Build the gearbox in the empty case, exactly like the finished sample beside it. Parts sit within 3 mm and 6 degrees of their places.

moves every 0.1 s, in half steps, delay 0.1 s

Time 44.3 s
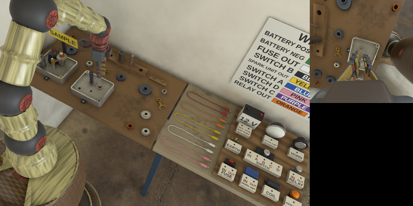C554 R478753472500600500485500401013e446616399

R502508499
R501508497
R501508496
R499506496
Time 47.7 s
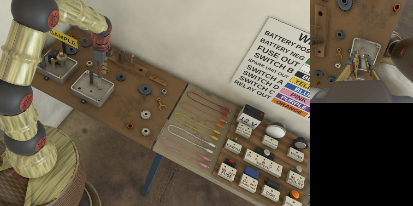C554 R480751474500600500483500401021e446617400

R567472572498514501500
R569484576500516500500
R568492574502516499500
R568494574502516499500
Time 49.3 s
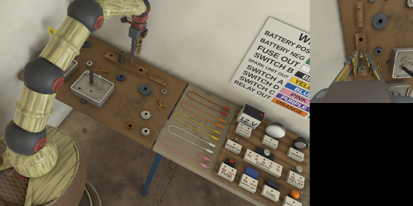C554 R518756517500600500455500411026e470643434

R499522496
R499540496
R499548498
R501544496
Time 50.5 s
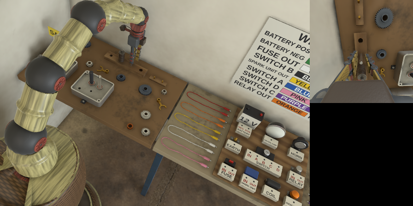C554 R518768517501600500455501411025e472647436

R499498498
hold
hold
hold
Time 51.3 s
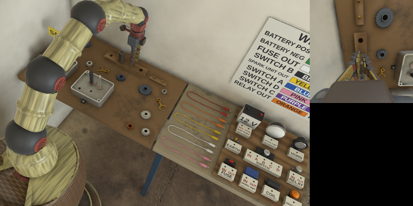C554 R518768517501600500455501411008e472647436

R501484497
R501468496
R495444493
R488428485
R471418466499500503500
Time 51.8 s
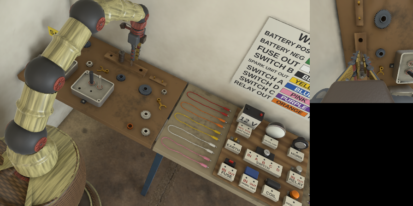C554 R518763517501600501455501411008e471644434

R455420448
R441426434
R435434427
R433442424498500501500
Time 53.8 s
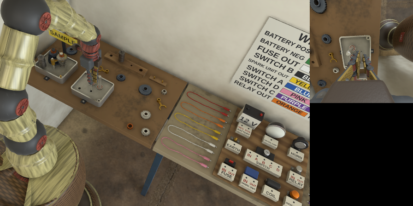C554 R470758465501600501455501411008e442616395

hold
R501496497
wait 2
R501498497
R501504497
R501508497499500503500
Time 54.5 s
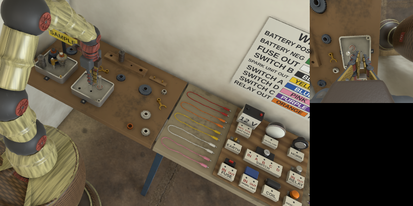C554 R470758465500600501455501411008e442616395

R501508497
R501506497
R501504497
R501504497
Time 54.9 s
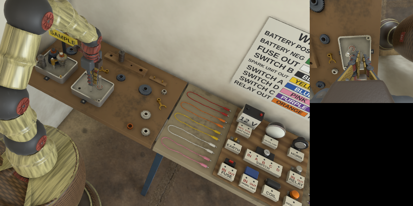C554 R470761465499600500455499411008e443617397

R501502497
R501502497
R501504497
R499506498
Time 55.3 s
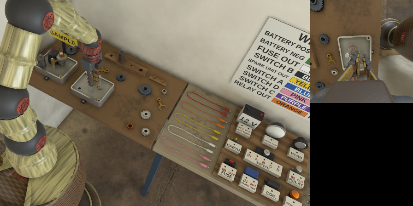C554 R470762465499600500455500411008e444617397

R499506496
R499506496
R501506496
R501508497
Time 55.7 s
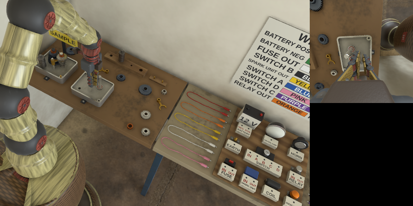C554 R470764465500600500455500411008e444618398

R501508497
R501508497
R501506497
R499506496
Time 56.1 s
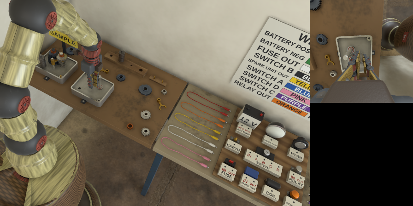C554 R470766465499600500455500411008e445619400

R499504496
hold
R501500497
hold
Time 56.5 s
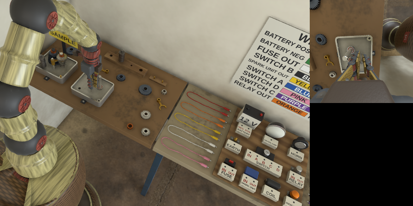C554 R470767465500600500455500411008e445619401

hold
R501496497
hold
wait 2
R499498498500500500510
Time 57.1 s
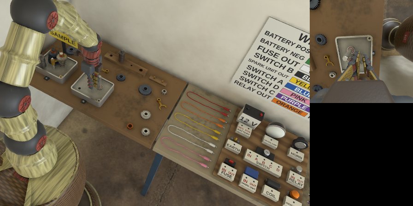C554 R470767465499600500455500411008e445619401

R499498498500500500507
hold
hold
R501496497
hold
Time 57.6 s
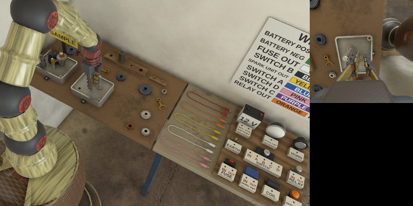C554 R470767465499600500455500411016e445619401

hold
R501488496
R501476496
R503448497
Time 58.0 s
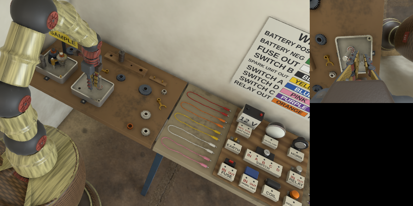C554 R470766465499600500455500411015e444618399

R509426501500500500528
R537422508
R566436513
R591462519
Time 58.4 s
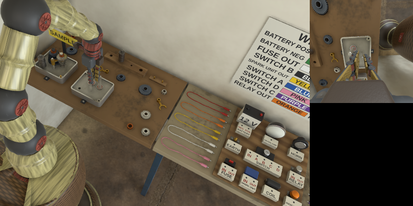C554 R472754466500600500455500411015e443615394

R603484524
R606502525
R605510523
R605516521501500497500
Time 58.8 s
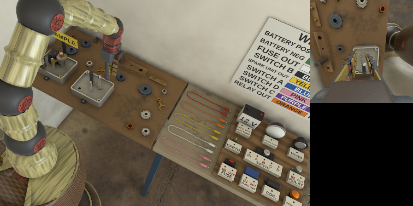C554 R495750471498600500455499411039e454618401

R605522521
R603528522
R601534522
R596542522
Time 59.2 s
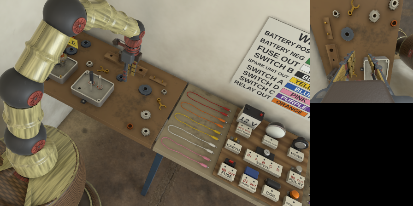C554 R514754475499600500455499411043e464624407

R592550521
R575560516
R555566511
R529556505
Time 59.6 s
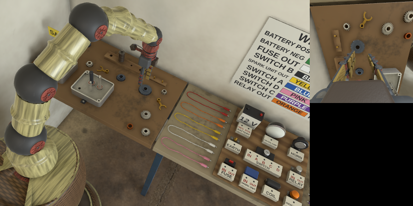C554 R534767480499600500455499411043e479637417

R511538502
R500516500
R497506499
hold
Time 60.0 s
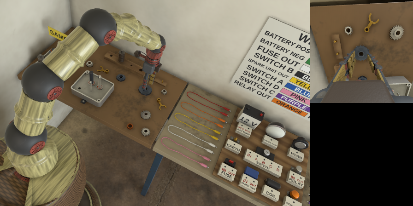C554 R537774481499600500455500411043e481640419

hold
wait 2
R498496501
hold
hold
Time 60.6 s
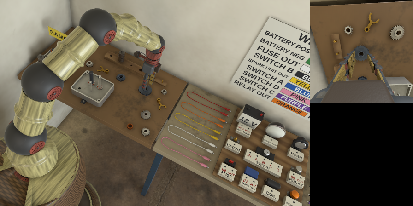C554 R537774481500600500455500411043e481640419

R497498499
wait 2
R499502498
R499510498
R499524498
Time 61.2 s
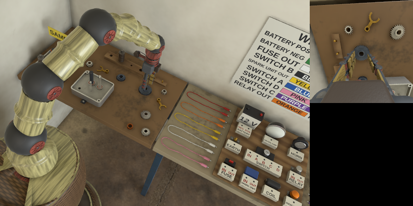C554 R537775481500600500455500411043e482641419

R499530498
R499528498
R499520498
hold
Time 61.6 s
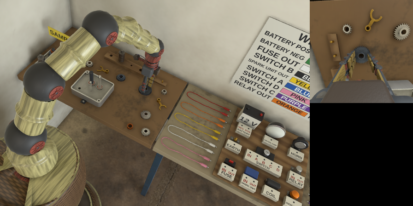C554 R537780481500600500455500411043e483644421

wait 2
R499498498500500500460
R499498498500500500460
R499498498500500500460
hold
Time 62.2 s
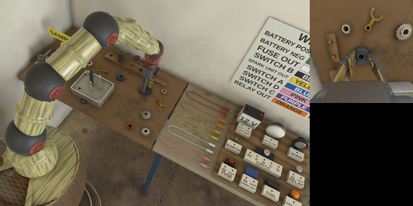C554 R537782481500600500455500411043e483644421

hold
hold
R497498497500500500462
hold
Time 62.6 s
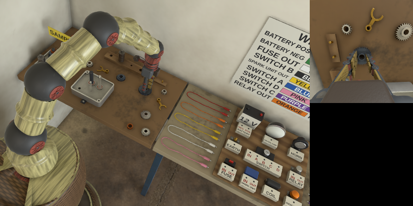C554 R537782481500600500455500411026e483644421

hold
hold
hold
hold
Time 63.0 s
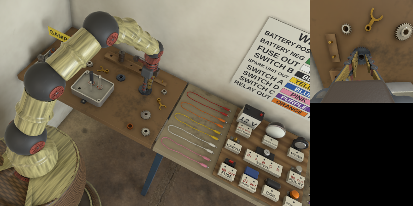C554 R537782481500600500455500411025e483644421

hold
hold
R497484499
R491468499
R472442499
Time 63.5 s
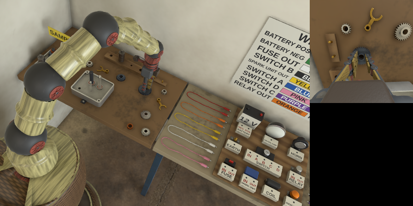C554 R537781481500600500455500411025e483644421

R447426495
R424418495
R410424495
R403432495
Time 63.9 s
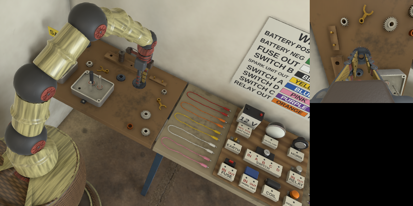C554 R522765480500600501455501411025e471631414

R401436494
R399438495501498502500
R398440493
R396444492
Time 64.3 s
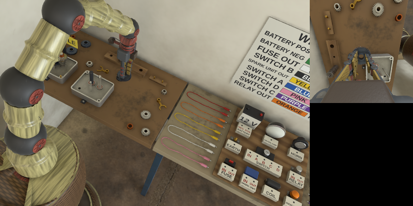C554 R504755480501600501456501410025e460624409

R394448492
R392454495
R392464495
R398490493499498503500
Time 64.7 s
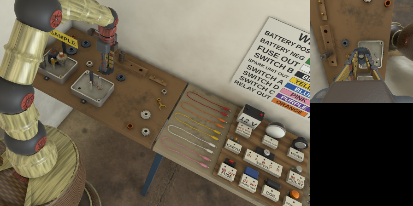C554 R480745479501600501456501410025e445616398

R413514492
R446528496
R478528497
R497516497
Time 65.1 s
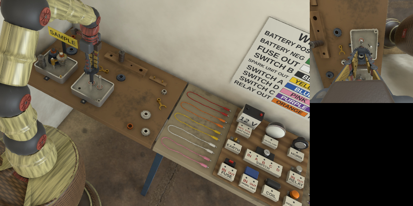C554 R467748478500600500457500410025e442615398

hold
R499496498
hold
hold
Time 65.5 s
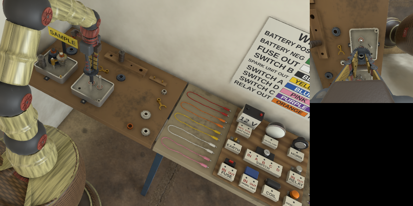C554 R467750478500600500457500410025e442616399

hold
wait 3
R502494495
hold
hold
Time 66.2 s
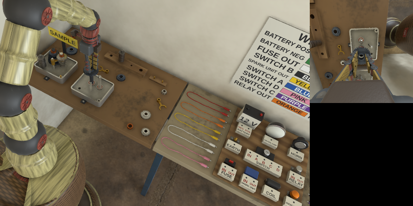C554 R467750478500600500457500410025e442616399

hold
R501504497500498500500
R501510496500496500500
R501516496
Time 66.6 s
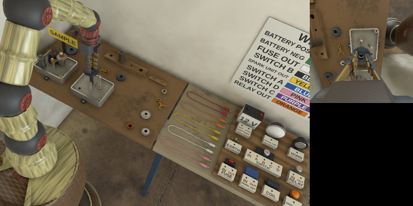C554 R467751478500600500458500409025e442616399

R501516497
R501518497
R499516498502500499500
R499516496
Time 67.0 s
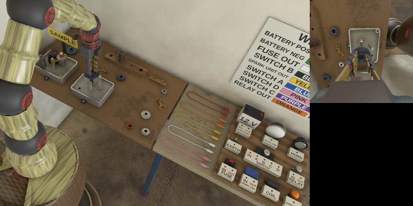C554 R467756478500600500458500409025e443618402

R501518496
R501520497
R501522497
R499532498
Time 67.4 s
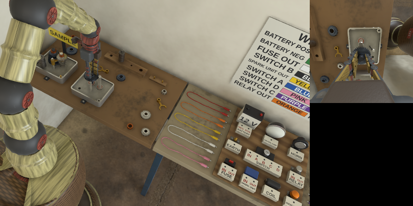C554 R467761478500600500458500409025e444619404

R499544496
R501542496
R501532497
R501520497
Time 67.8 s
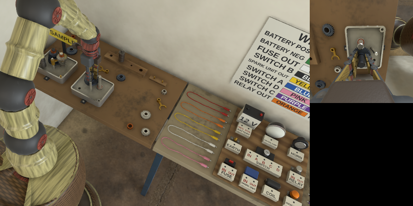C554 R467770478500600500458500409025e446623410

R499514498
R499506498
hold
hold
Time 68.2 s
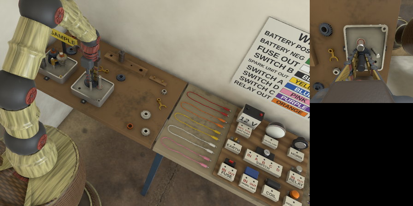C554 R467773478500600500458500409025e446625412

R501498497500500500510
R501498497500500500508
hold
hold
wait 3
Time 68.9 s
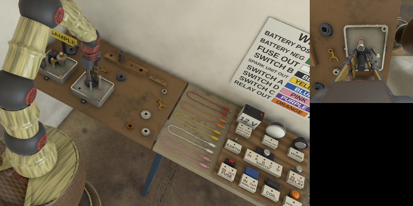C554 R467773478500600500458500409033e446625412

hold
R501492496
R501482496
R501458497
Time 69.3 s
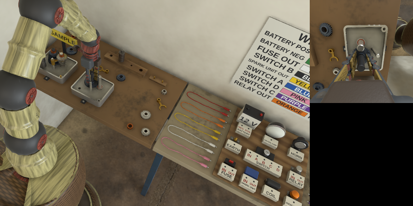C554 R467772478500600500458500409033e446624411

R499430498
R502412499
R505412496
R527430497500500500505
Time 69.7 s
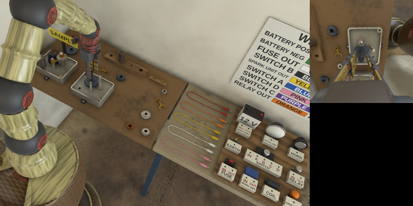C554 R467758478500600501458501409033e444619404

R557452499498498501500
R585474502
R602490503
R608502501500498500500
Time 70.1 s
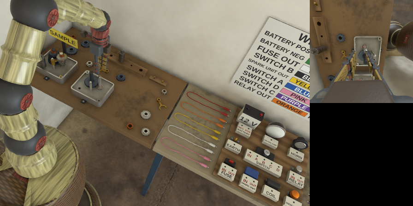C554 R483750478499600500459500409034e448618402

R608508499
R608512499501498497500
R608514499501498497500
R608518501
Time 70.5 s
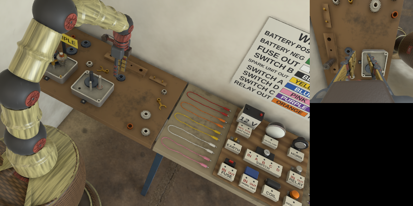C554 R505752479499600500460500408038e459622407

R608520501499496498500
R608520501
R608520501
R606524499501498497500
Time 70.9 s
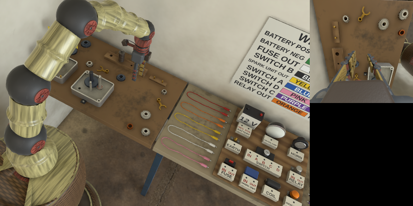C554 R525756479499600500462499407038e469627411

R604528500501496497500
R604530502
R602534503
R594540501501498497500
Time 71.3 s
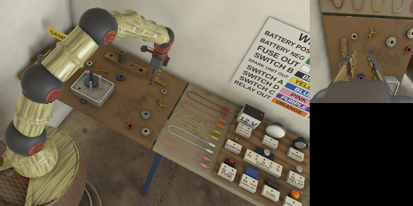C554 R547762479499600500464500407038e482637415

R581546502
R558544501
R530536500
R510520499
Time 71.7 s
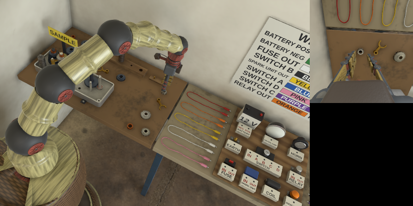C554 R562772480499600500464500407038e494648419

hold
hold
R496496501
hold
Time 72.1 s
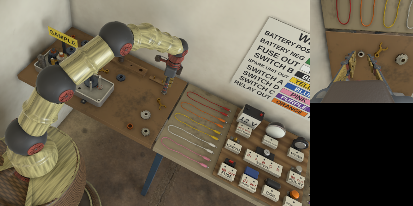C554 R563774479500600501464500407038e495650419

hold
hold
R496496501
R494496502
hold
